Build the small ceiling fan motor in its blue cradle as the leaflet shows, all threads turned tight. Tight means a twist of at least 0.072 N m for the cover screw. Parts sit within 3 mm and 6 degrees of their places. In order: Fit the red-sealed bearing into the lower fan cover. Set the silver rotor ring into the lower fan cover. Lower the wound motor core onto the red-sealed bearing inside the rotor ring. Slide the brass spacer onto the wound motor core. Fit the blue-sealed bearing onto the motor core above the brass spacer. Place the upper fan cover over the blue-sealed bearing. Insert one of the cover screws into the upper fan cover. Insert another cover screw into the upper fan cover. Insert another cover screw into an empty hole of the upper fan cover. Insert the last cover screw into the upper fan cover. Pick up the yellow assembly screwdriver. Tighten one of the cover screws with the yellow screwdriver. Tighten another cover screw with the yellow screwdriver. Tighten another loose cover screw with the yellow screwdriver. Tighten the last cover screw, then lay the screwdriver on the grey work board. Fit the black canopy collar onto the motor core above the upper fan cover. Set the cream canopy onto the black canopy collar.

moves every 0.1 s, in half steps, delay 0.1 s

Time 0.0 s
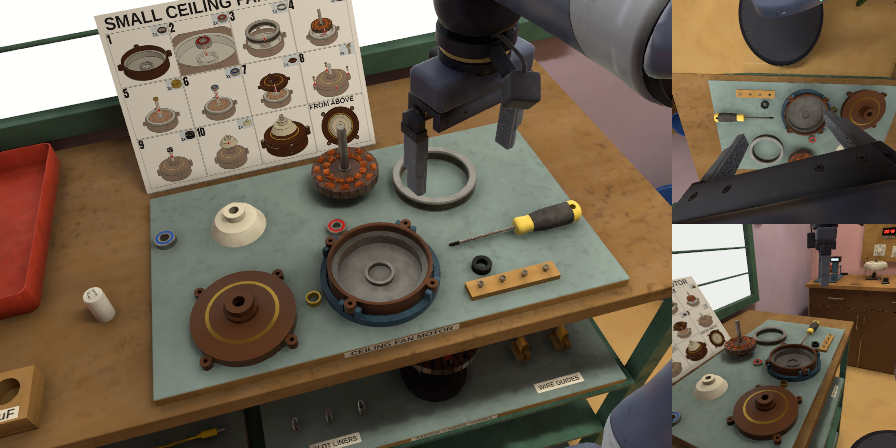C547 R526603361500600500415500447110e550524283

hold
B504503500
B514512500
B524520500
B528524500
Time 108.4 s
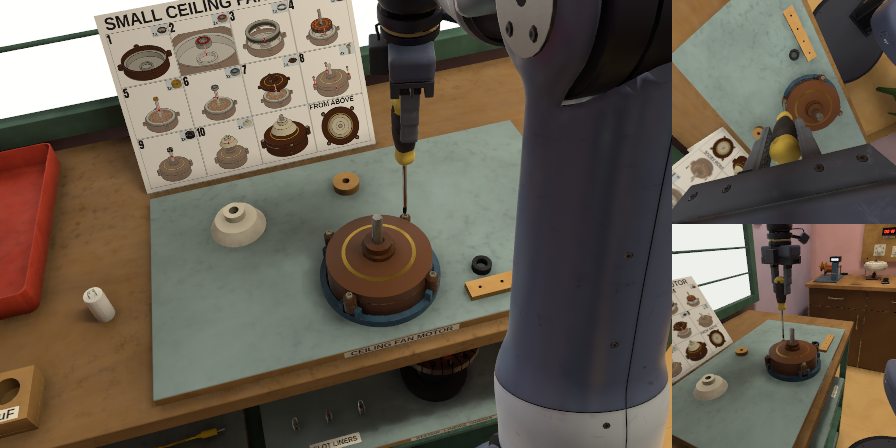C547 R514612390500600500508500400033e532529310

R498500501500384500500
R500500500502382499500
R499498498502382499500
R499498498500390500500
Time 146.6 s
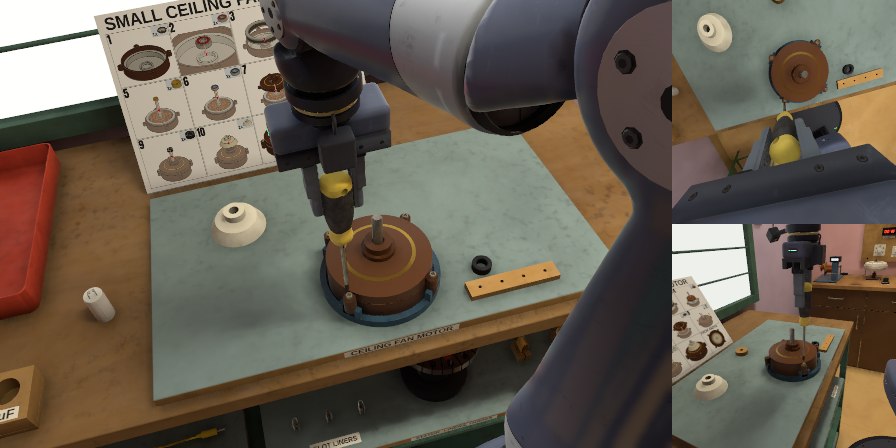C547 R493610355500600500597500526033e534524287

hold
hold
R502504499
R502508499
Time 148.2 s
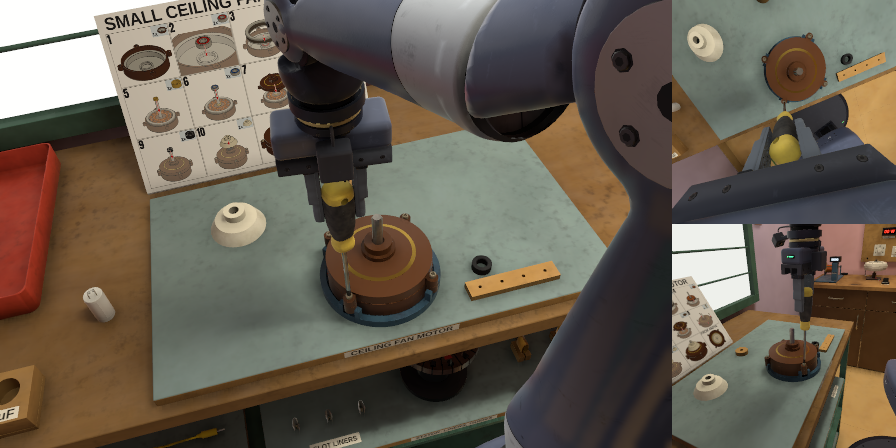C547 R493613355500600500600500491033e534524287

R502502499498618501500
R502502499498618501500
R501502497499618503500
R501502497501618502500
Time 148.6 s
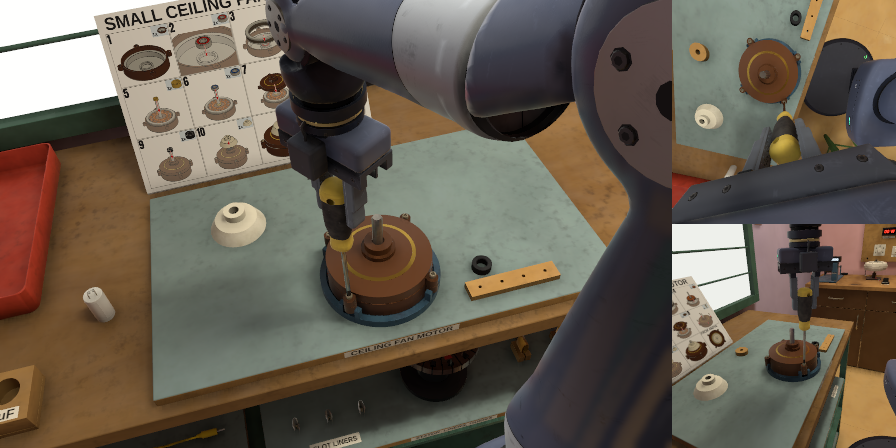C547 R494613355500600500557500417033e534524287

R501502497499620503500
R501502497499620503500
R499502498498618501500
R499502498498620501500
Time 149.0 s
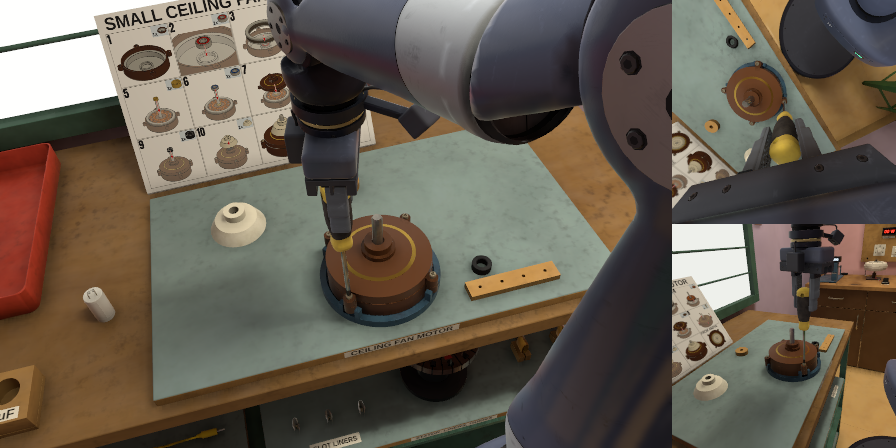C547 R494613354500600500471500404033e535524287

R499502498499618503500
R498502497501618502500
R497502499501618502500
R497502499499620503500
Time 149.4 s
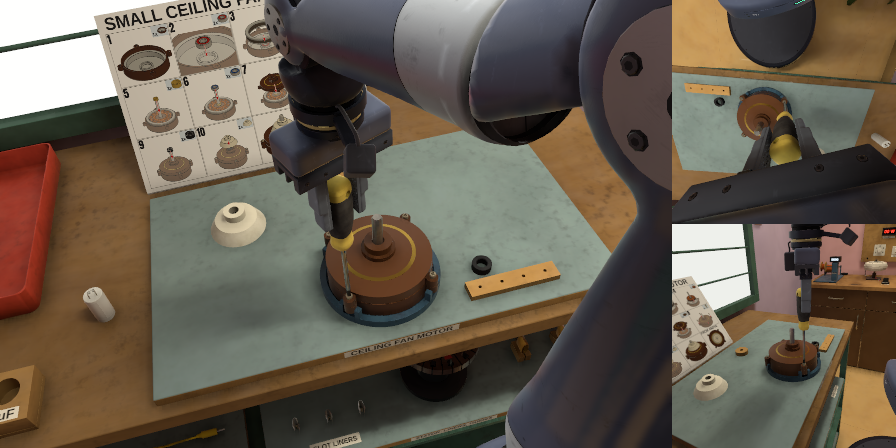C547 R493613354501600500407501462033e535524286

R498502501499618503500
R498502501501618502500
R498502501501618502500
R498502501501620502500
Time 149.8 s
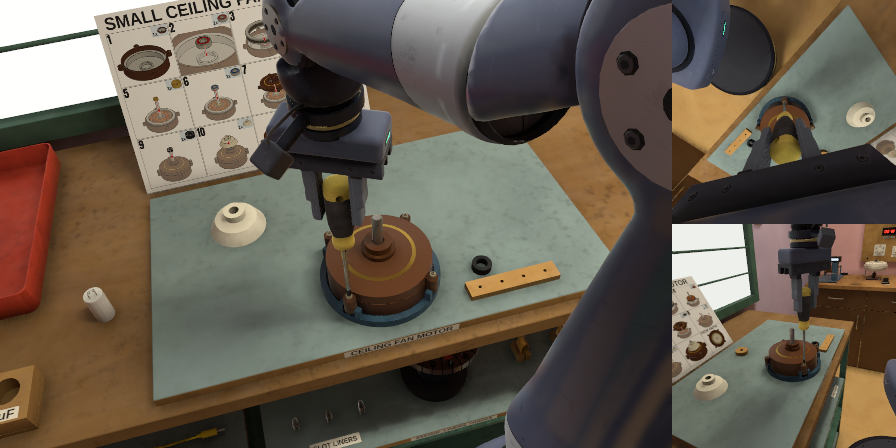C547 R493613354500600500412500548033e534524287

R498502501501618502500
R499502503498618501500
R499502503498610501500
R501494502500570500500
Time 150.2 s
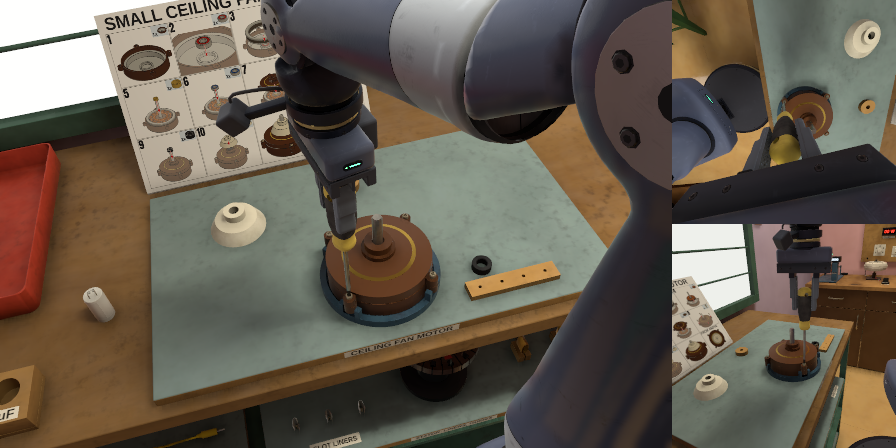C547 R493613354500600500479500598033e534524287

R500488500501518502500
R502488499500456500500
R502496499500408500500
R502500499500388500500
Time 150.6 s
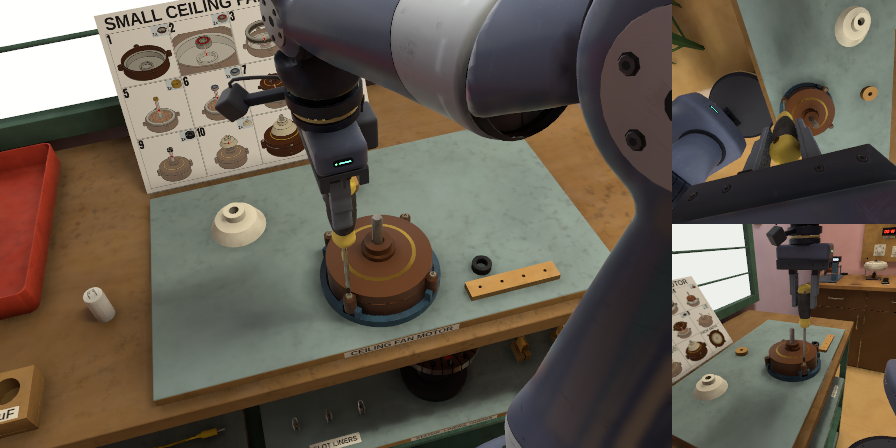C547 R493611354500600500455500589033e535524286

R503500498500384500500
R503498498500382500500
R503498498500384500500
R502500499502384499500
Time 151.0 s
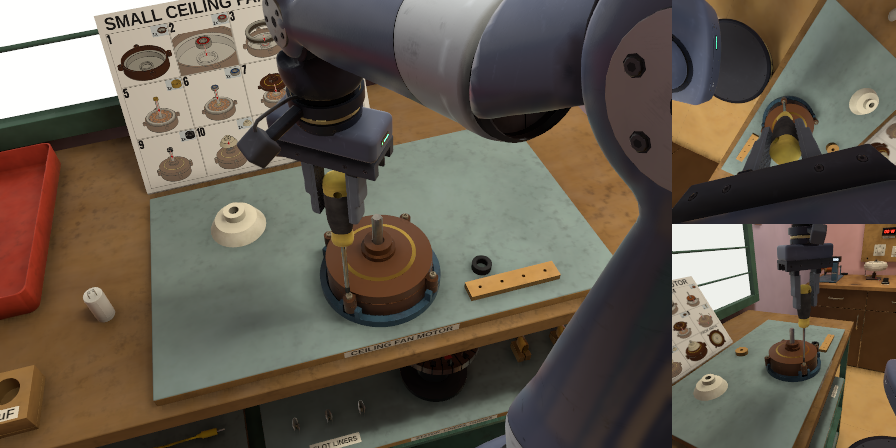C547 R493611354499600500403500522033e535524286

R503500501502384499500
R503498501499382498500
R503498501499382498500
R503500501500382500500
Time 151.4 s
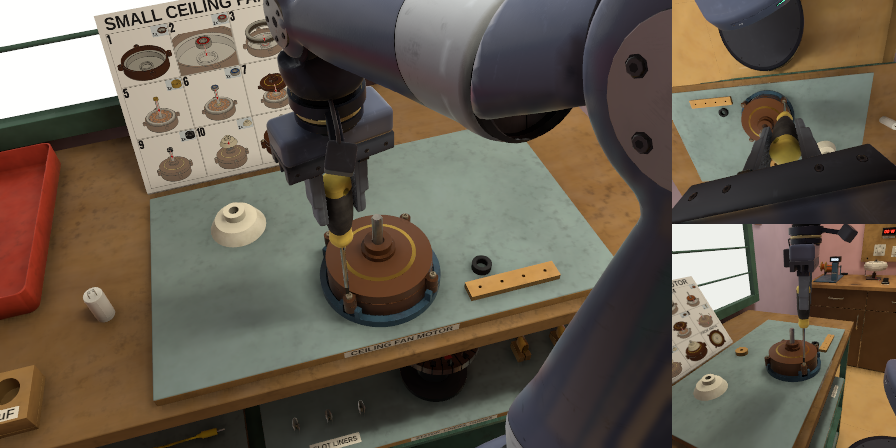C547 R493611354500600500415500448033e535524286

R504500502500382500500
R502500503500382500500
R501500502502380499500
R501498502502382499500
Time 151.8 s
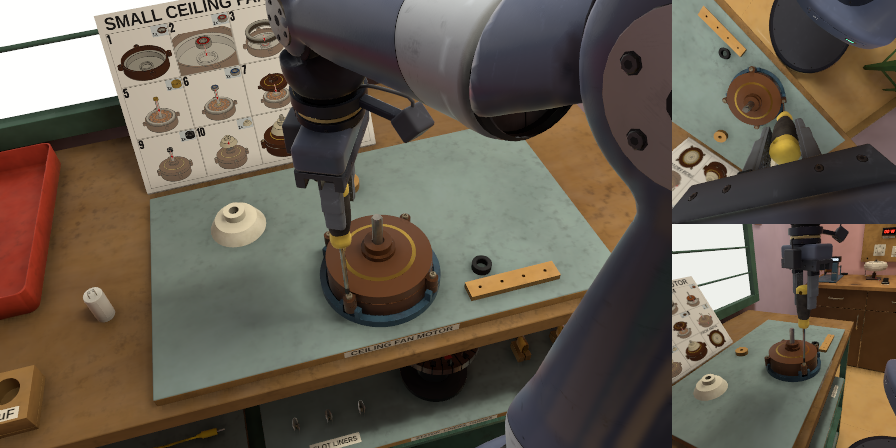C547 R494612354500600500498500400033e535524286

R501498502500382500500
R499500503500384500500
R499500503500384500500
R498500501500382500500
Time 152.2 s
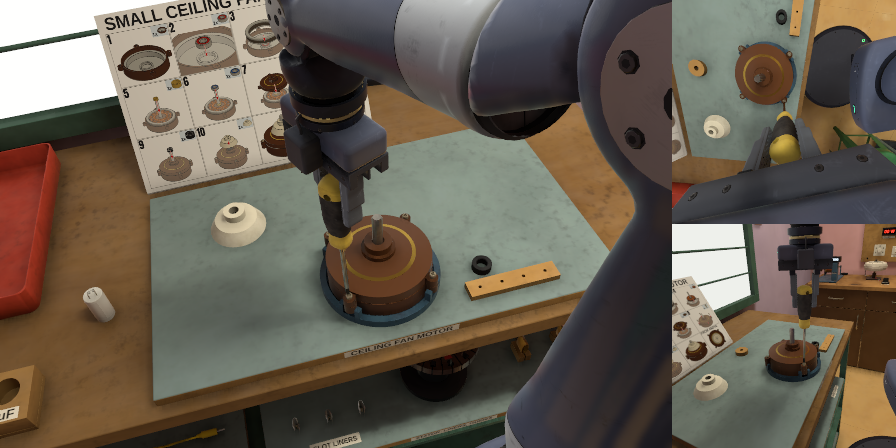C547 R493611355500600500575500434033e534524287

R500500500500380500500
R500498500502384499500
R500500500502392499500
R500504500500430500500
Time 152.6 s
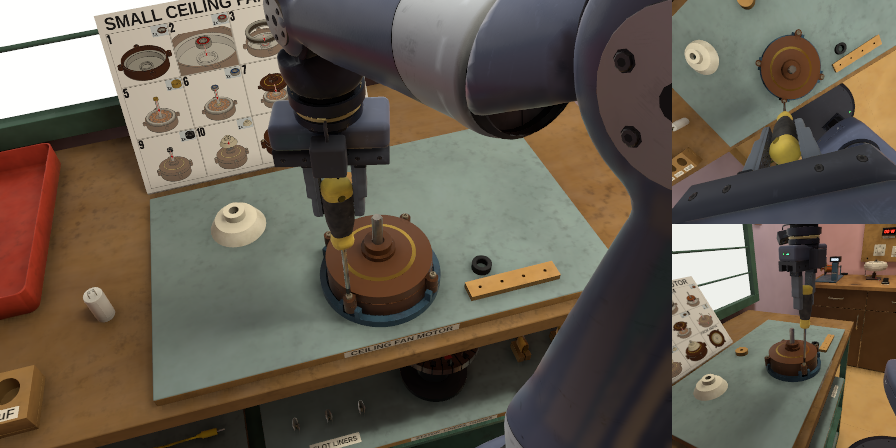C547 R493612355500600500599500515033e534524287

R500508500
R500506500500496500500
R500504500
hold
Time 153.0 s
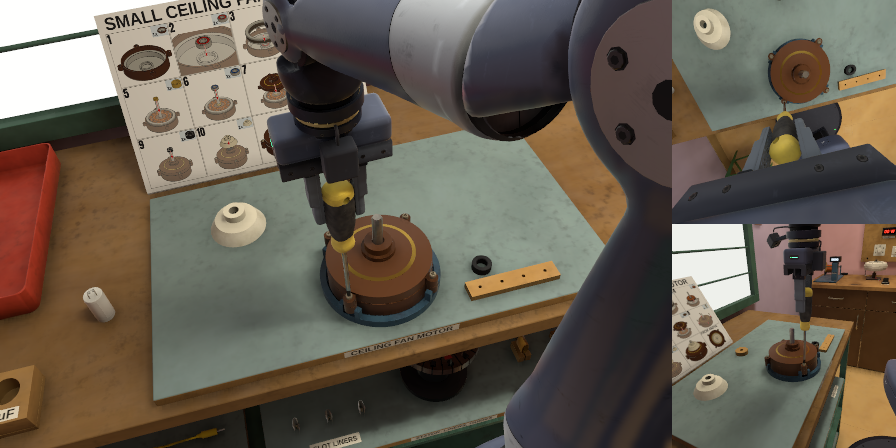C547 R493613355500600500596500526033e534524287

hold
R502502499498550501500
R503502501499598503500
R503502498499618503500
R502502499498618501500
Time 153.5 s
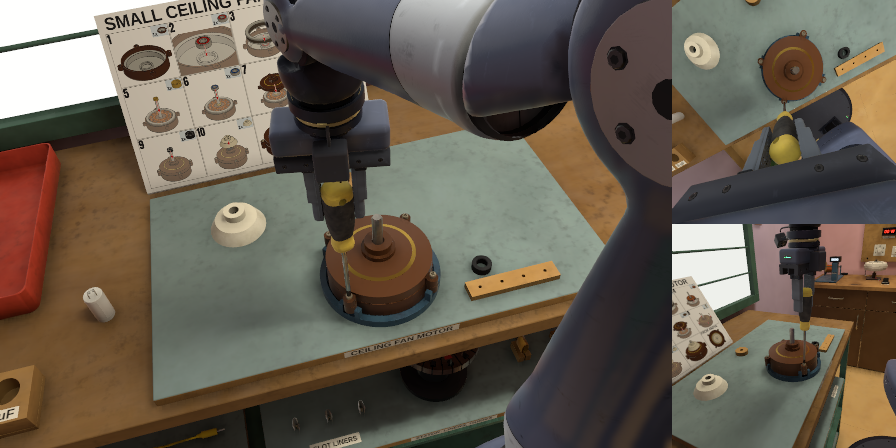C547 R493613355500600500598500481033e534524287

R502502499498620501500
R501502497498620501500
R502502496499622503500
R501502497499620503500
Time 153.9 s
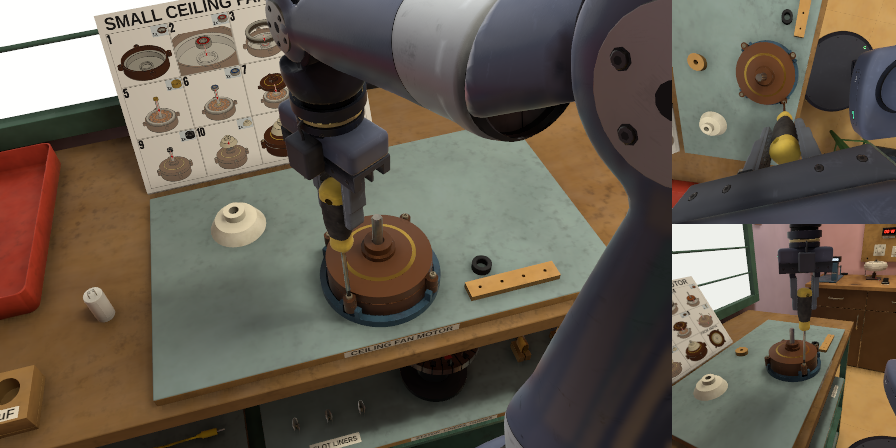C547 R494613355500600500547500412033e534524287

R499502498498620501500
R499502498498618501500
R499502498499618503500
R499502498499622503500
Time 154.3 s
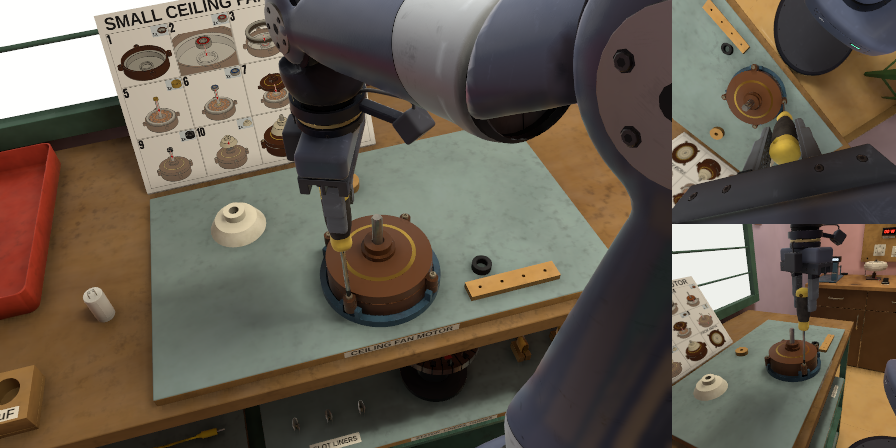C547 R494613354501600500472500404033e534524287

R499502498499618503500
R497502499501620502500
R497502499501620502500
R497502499499620503500
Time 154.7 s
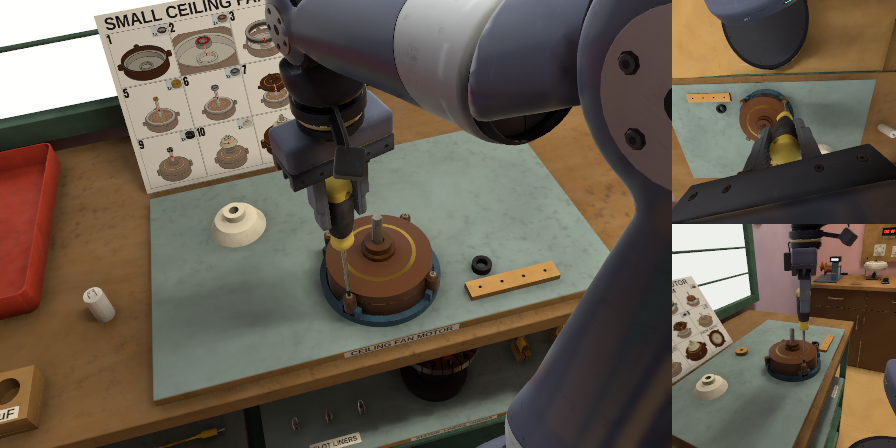C547 R493613354501600500404501473033e534524287

R498502501499618503500
R498502501501618502500
R498502501501620502500
R499502503501620502500
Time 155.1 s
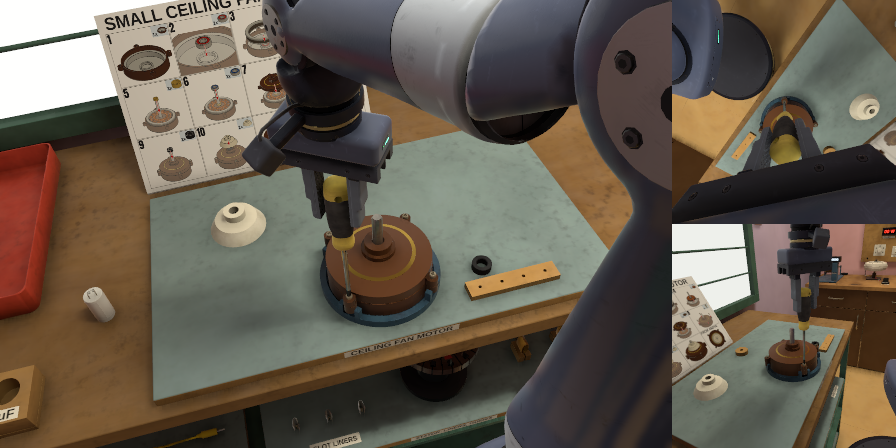C547 R493613354500600500418500557033e534524287

R499502503499620503500
R499502503499612503500
R499494503500570500500
R500488500500518500500
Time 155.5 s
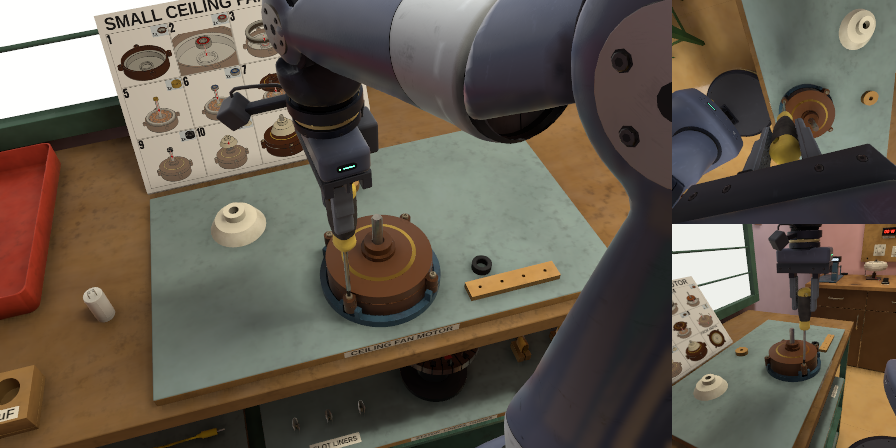C547 R493613354500600500485500599033e534524287

R502490499500456500500
R503496498500408500500
R502498499500388500500
R502498499500384500500
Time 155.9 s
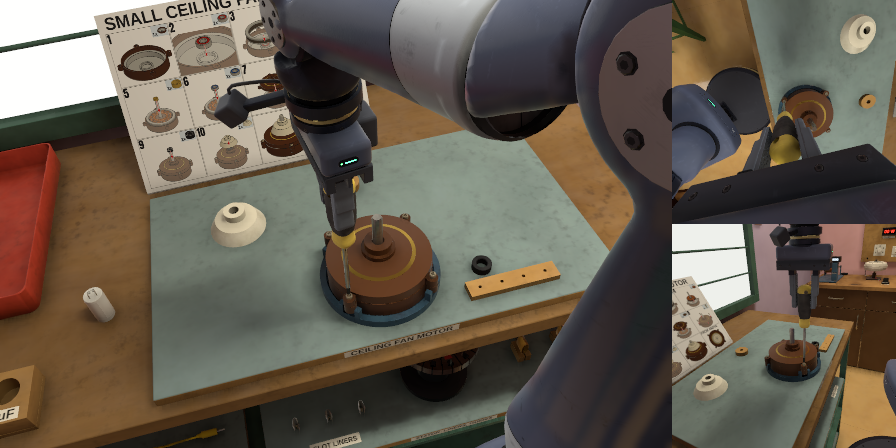C547 R493611354500600500446500584033e535524286

R503500498500382500500
R503500498500384500500
R503500501500380500500
R503498501500384500500
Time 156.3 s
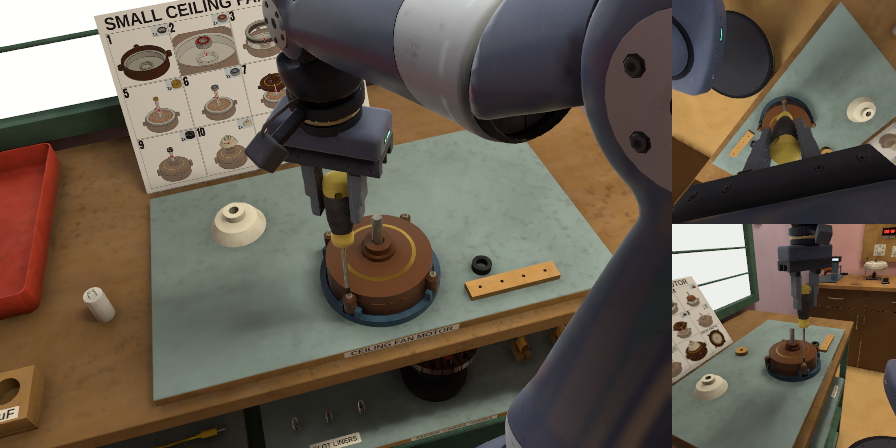C547 R493612354500600500401500512033e535524286

R503498501502382499500
R503500501502382499500
R503500501499382498500
R503500501499382498500
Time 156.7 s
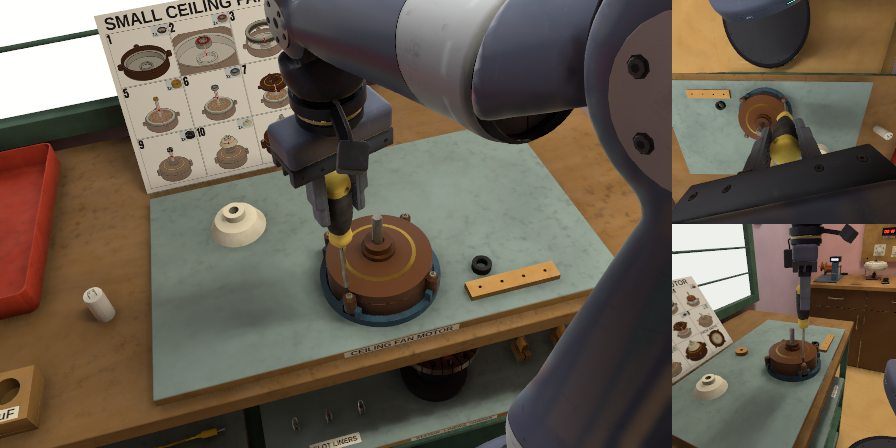C547 R493612354500600500428500431033e535524286

R501498502500382500500
R501498502500384500500
R502500503502382499500
R502500503502382499500
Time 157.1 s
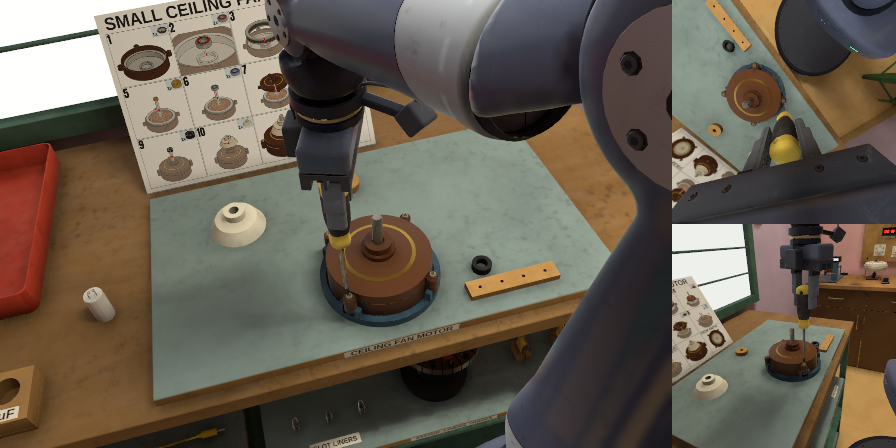C547 R493611354500600500508500400033e535524286

R501500502500382500500
R498500501500382500500
R498500501500382500500
R498498501500382500500
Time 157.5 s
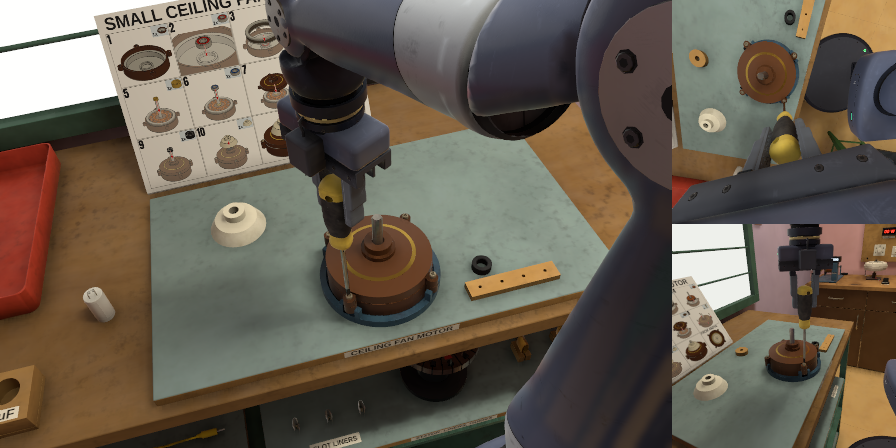C547 R493612355500600500583500444033e534524287

R500498500500384500500
R500500500500390500500
R500504500500430500500
R500506500
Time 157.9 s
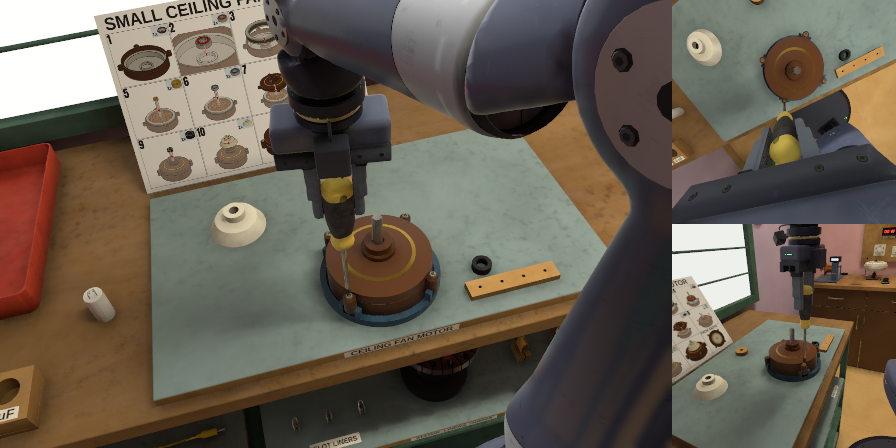C547 R493612355500600500599500515033e534524287

R502506499500496500500
R502506499
hold
R500502500
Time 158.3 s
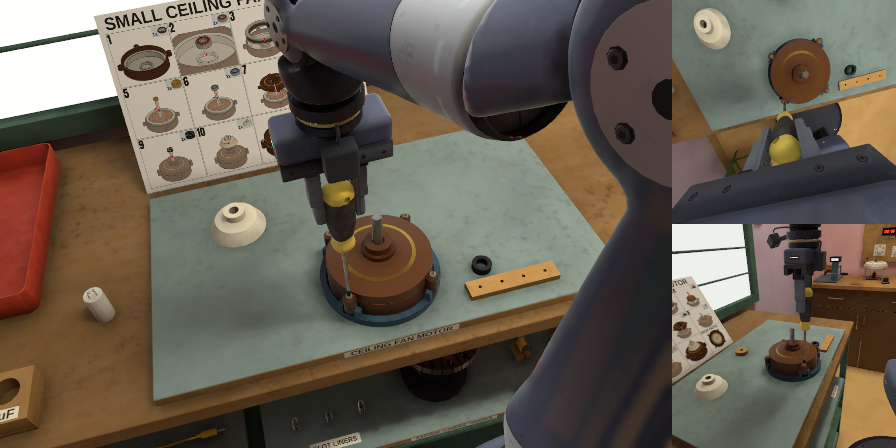C547 R493613355500600500596500526033e534524287

hold
hold
R502502499500550500500
R502502499500600500500
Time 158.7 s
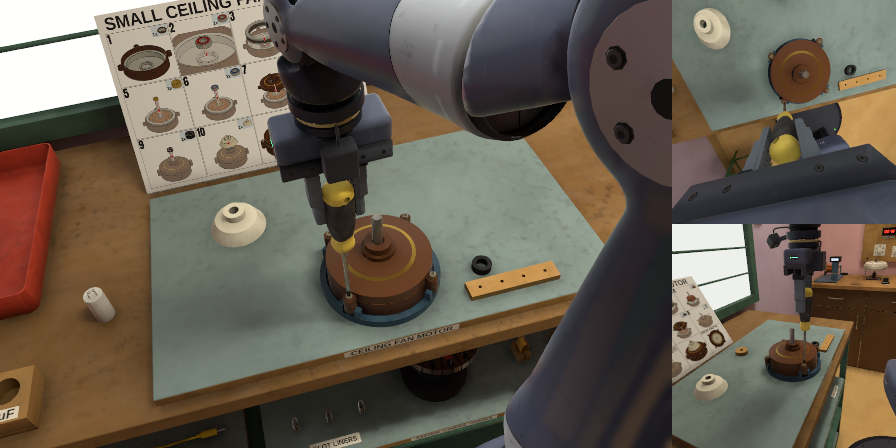C547 R493613355500600500599500512033e534524287

R502502499499616503500
R503502498499618503500
R502502499499620503500
R502502499498622501500
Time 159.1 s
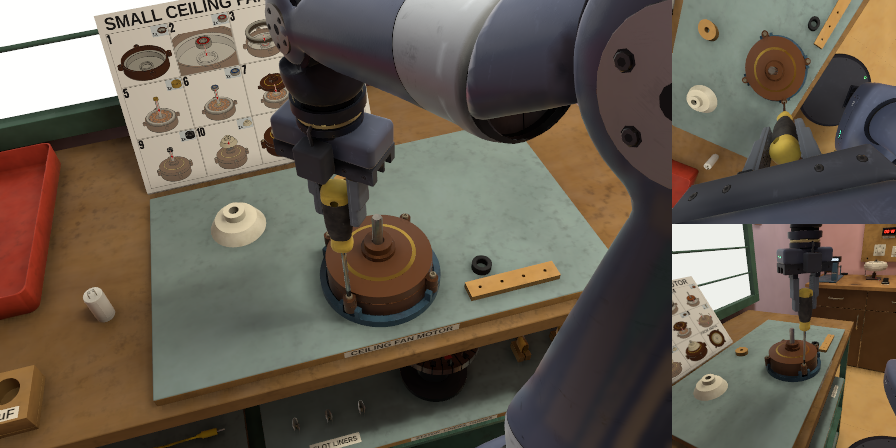C547 R494613355500600501573500432033e534524287

R502502499498620501500
R501502497499620503500
R501502497499618503500
R499502498499620503500
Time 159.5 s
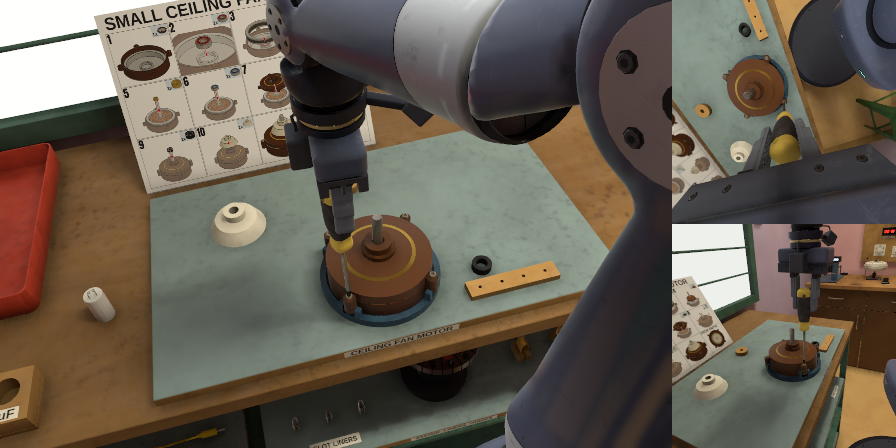C547 R494613354500600500494501400033e535524287

R499502498499620503500
R499502498499620503500
R497502499499620503500
R497502499499618503500
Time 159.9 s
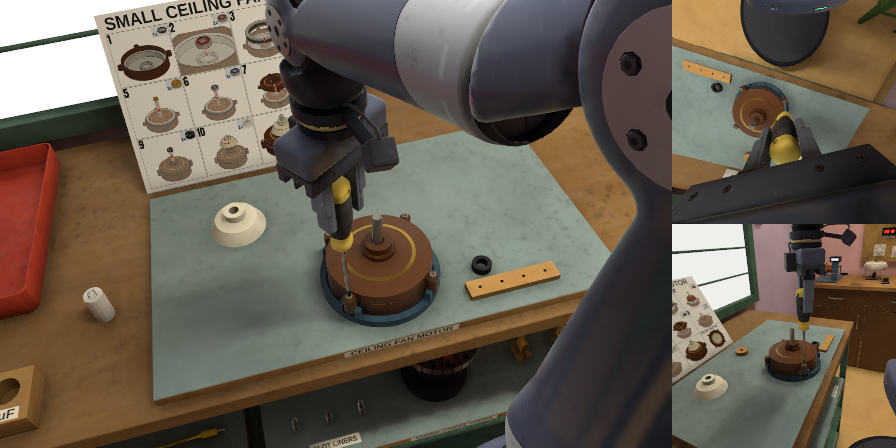C547 R493613354500600500418500442033e534524287

R497502499499620503500
R497502499499620503500
R498502501499620503500
R498502501499620503500
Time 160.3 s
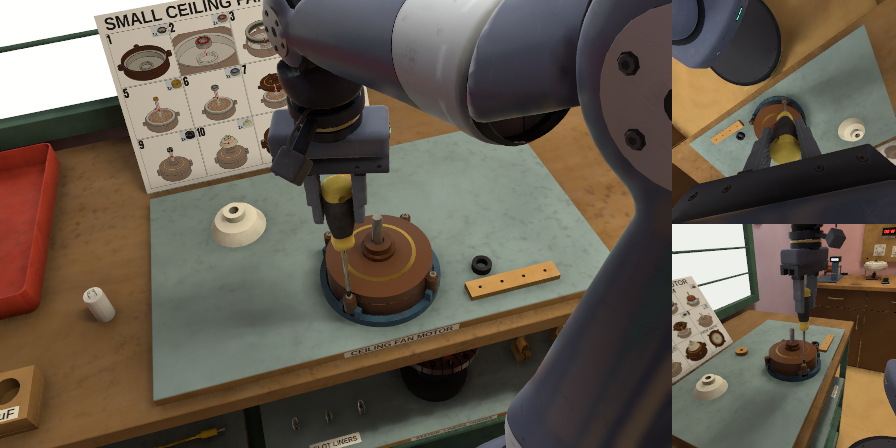C547 R493613354500600500403500526033e534524287

R498502501501622502500
R497502502500618500500
R499502503499620503500
R500502504499614503500
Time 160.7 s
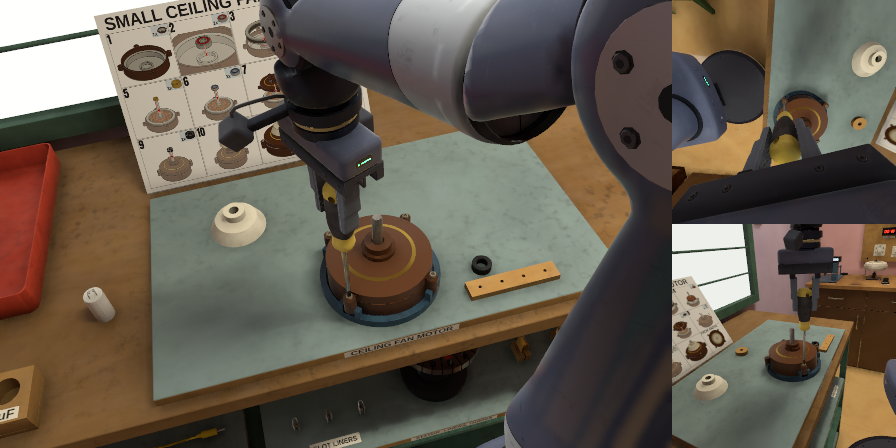C547 R492613354500600500460500592033e534524287

R501494502501570502500
R500488500500518500500
R500488500500456500500
R502496499500408500500
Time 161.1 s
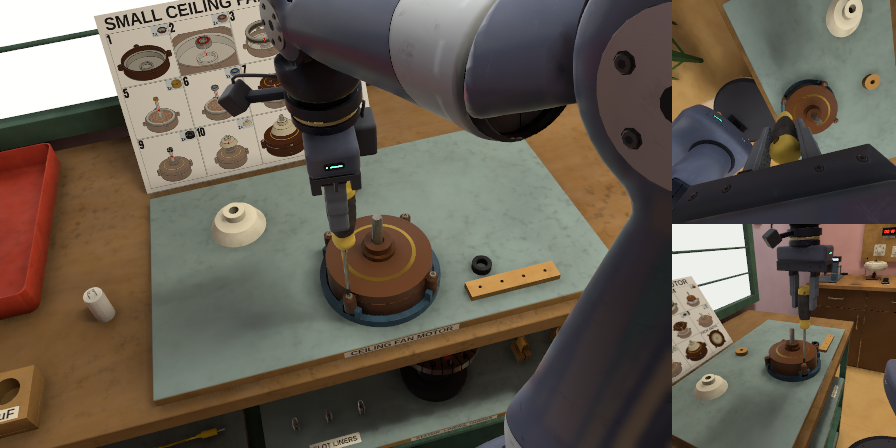C547 R492612354500600500475500597033e534524287

R503500498500388500500
R503500498500384500500
R502498499500382500500
R502498499500380500500
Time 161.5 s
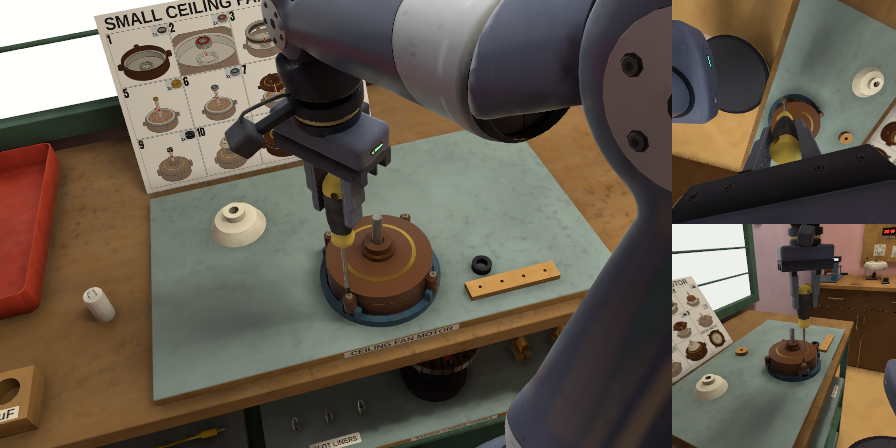C547 R493612354500600500410500544033e535524286

R504500500499382498500
R504500500501384497500
R503500501500382500500
R503500501500382500500
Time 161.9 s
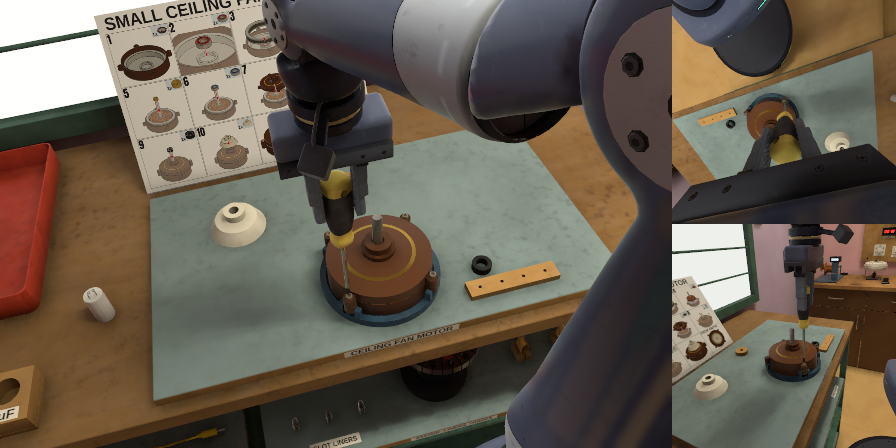C547 R493612354500600500410500457033e535524286

R504500502500384500500
R501498502500382500500
R501498502500384500500
R501500502502380499500
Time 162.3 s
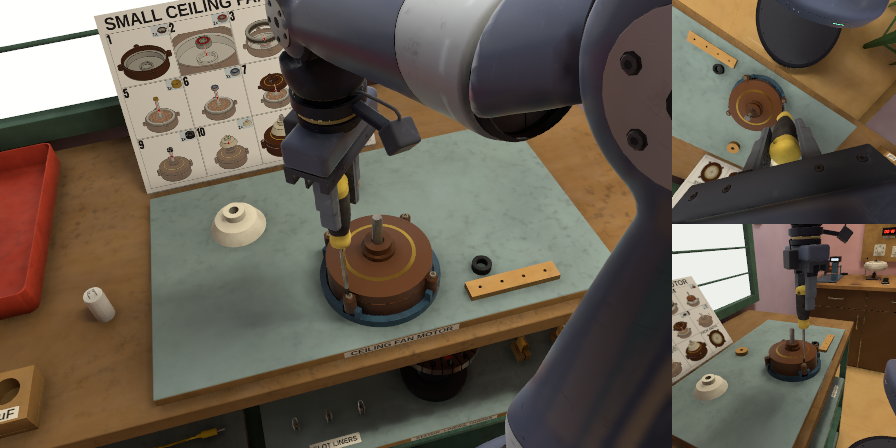C547 R493612354500600500475500403033e535524286

R501500502502380499500
R501498502500382500500
R501498502500384500500
R501500502500380500500
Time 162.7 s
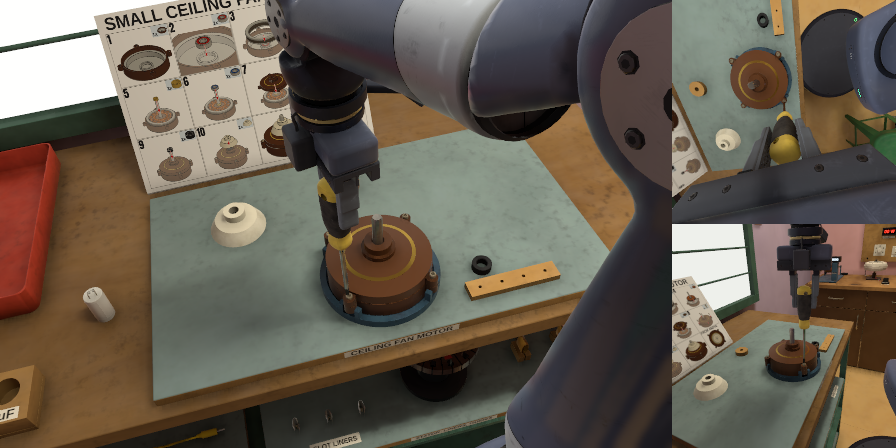C547 R493612355500600500560500420033e535524287

R498500501500382500500
R498500501500382500500
R498498501502382499500
R500500500502390499500
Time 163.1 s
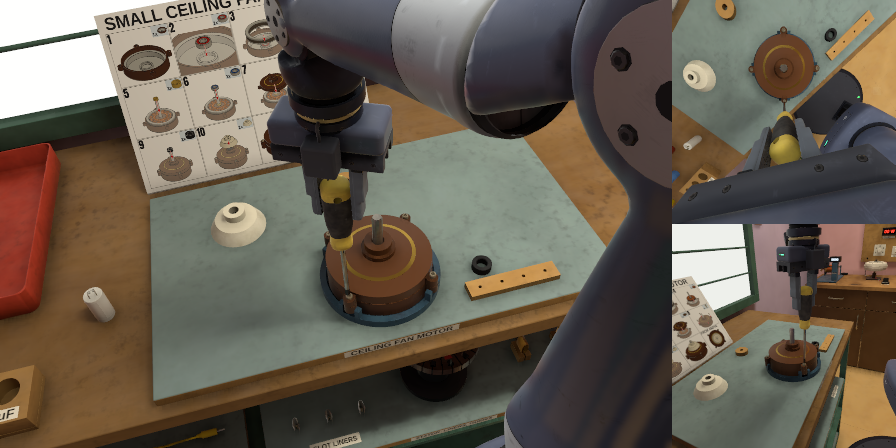C547 R493612355500600500600500496033e534524287

R500504500500432500500
R500506500500478500500
R502506499500496500500
R502506499
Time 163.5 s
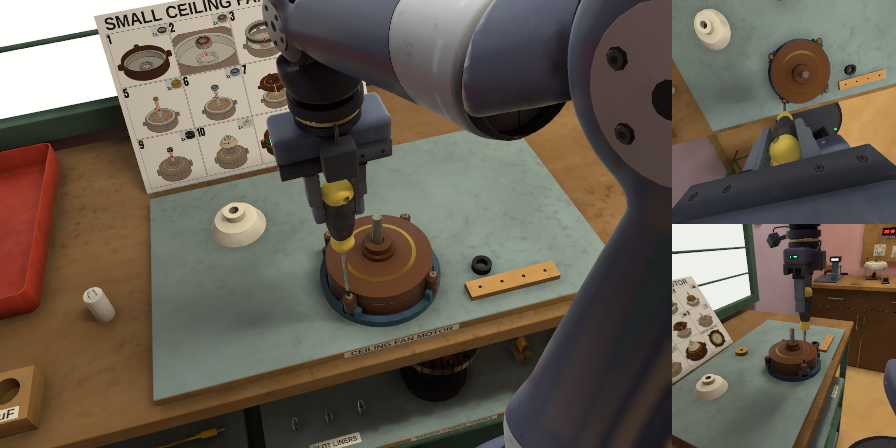C547 R493613355500600500596500526033e534524287

hold
hold
R503502501498550501500
R503502501498600501500
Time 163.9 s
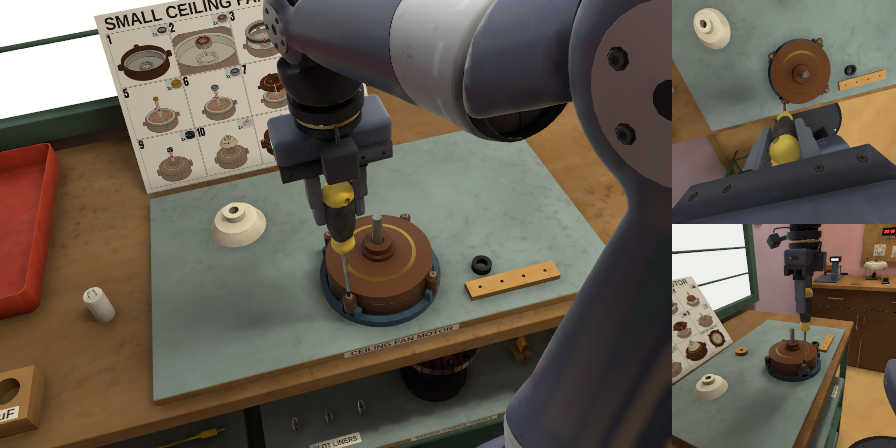C547 R493613355500600500599500513033e534524287

R502502499498618501500
R502502499500618500500
R502502499501620502500
R502502499499620503500
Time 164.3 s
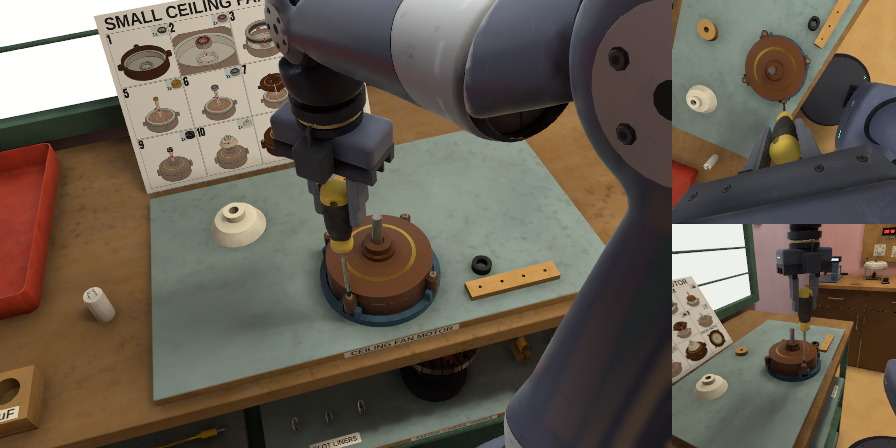C547 R493613355500600500573500431033e534524287

R501502497499618503500
R501502497499622503500
R499502498499620503500
R499502498498618501500
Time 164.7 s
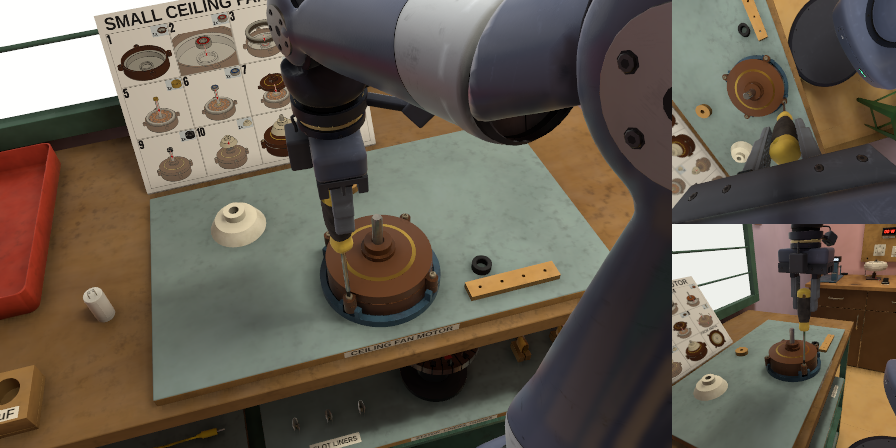C547 R494613354500600500493500400033e534524287

R499502498499618503500
R499502498499620503500
R497502499499620503500
R497502499499620503500
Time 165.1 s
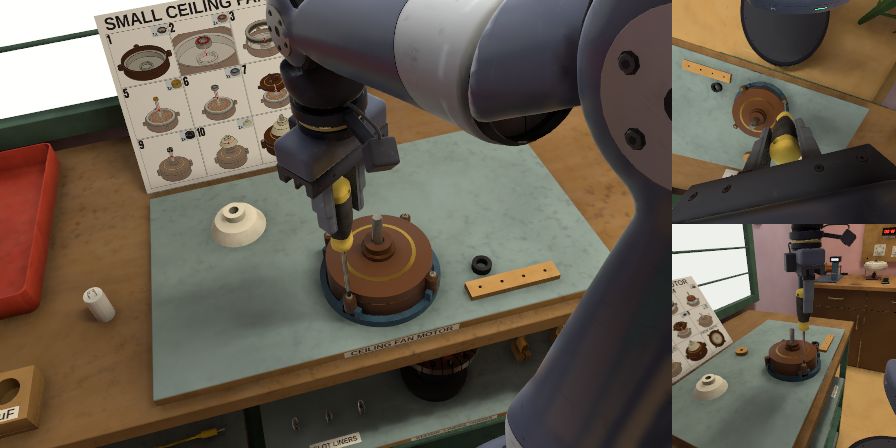C547 R493613354500600500419500442033e534524287

R497502499501620502500
R497502499501620502500
R498502501499620503500
R498502501499620503500
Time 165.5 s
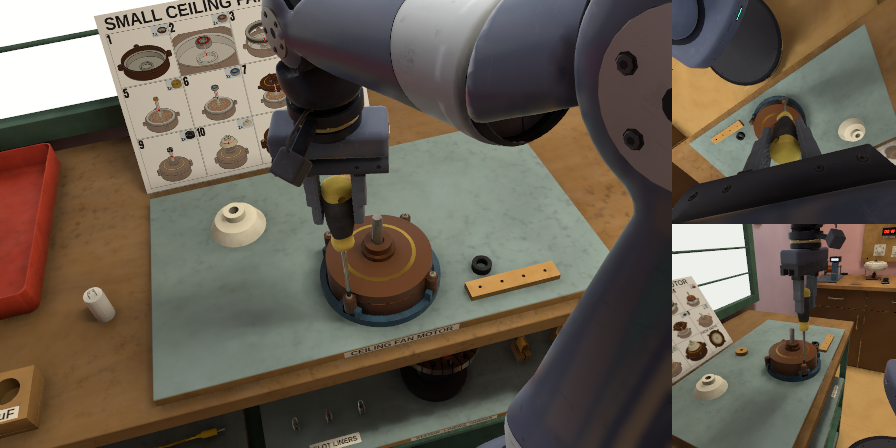C547 R493613354500600500404500527033e534524287

R498502501501620502500
R499502503501618502500
R499502503499620503500
R499500503499612503500
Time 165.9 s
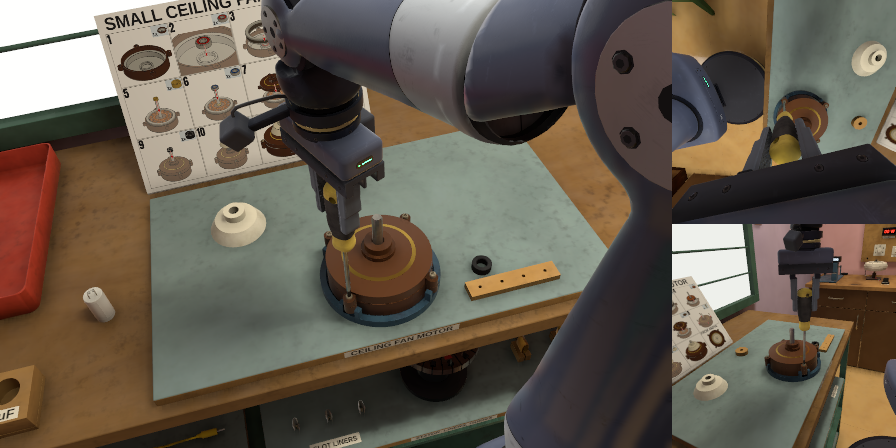C547 R493613354500600500450500586033e534524287

R499494503500572500500
R500488500500516500500
R502490499500454500500
R502496499500406500500
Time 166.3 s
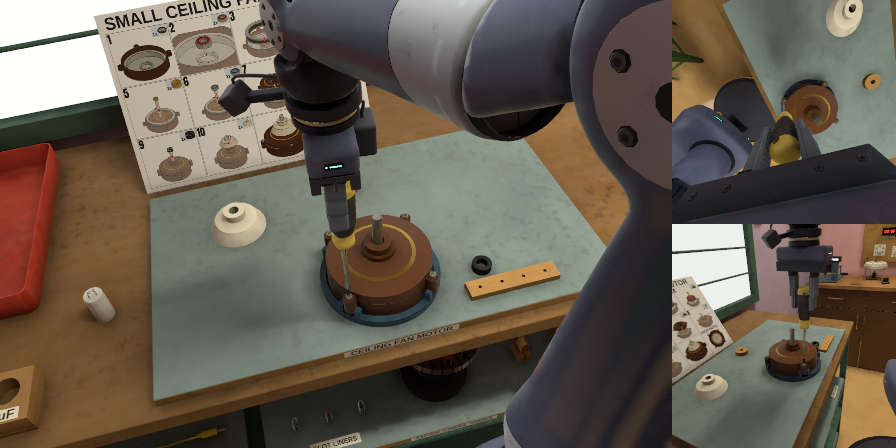C547 R492612354500600500474500597033e534524287

R502498499500388500500
R503498498500384500500
R503500498500384500500
R502500499500382500500
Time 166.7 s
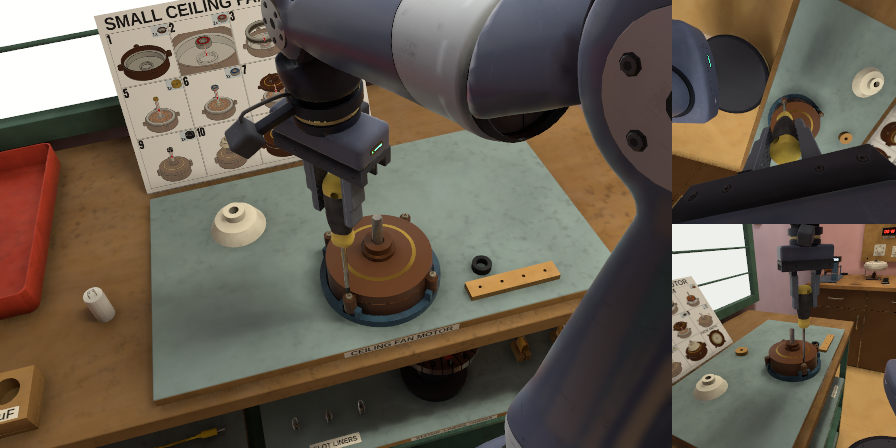C547 R493612354500600500416500554033e535524286

R502500499500380500500
R504498500500380500500
R504498500502382499500
R503500501502382499500
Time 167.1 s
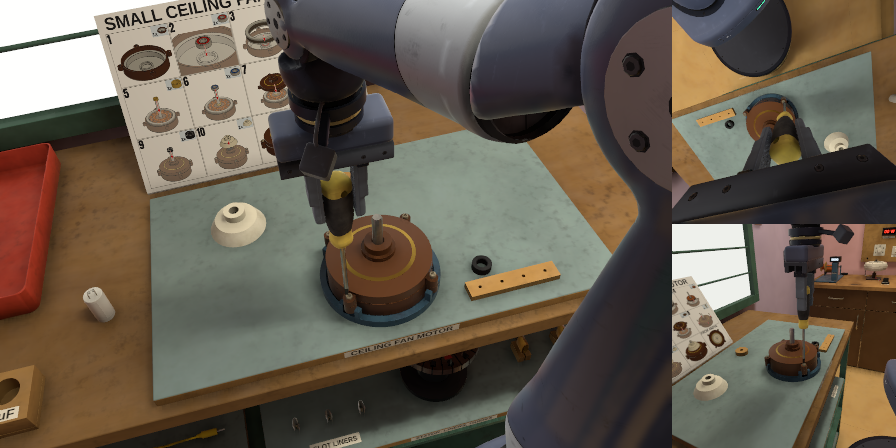C547 R493612354499600500410500457033e535524286

R501500502499384498500
R502500503499382498500
R502500503500382500500
R503498501500382500500
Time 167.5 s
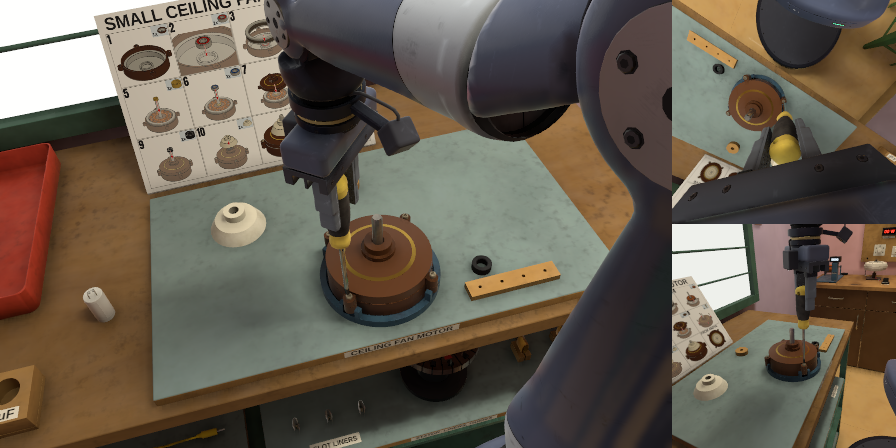C547 R493612354500600500476500403033e534524287

R501498502502382499500
R501500502502382499500
R501500502500380500500
R498500501500382500500
